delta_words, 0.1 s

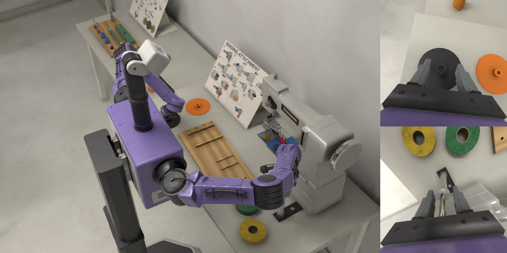R 285 1441 1083, 0 100 0, -19 0 98, 42. L -216 1556 1704, -28 76 59, 90 0 44, 58. Base. Camera 1627, -4 70 71, 100 6 0

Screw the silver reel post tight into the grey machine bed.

R right 0 tipaway 0 L right 0 B500500500
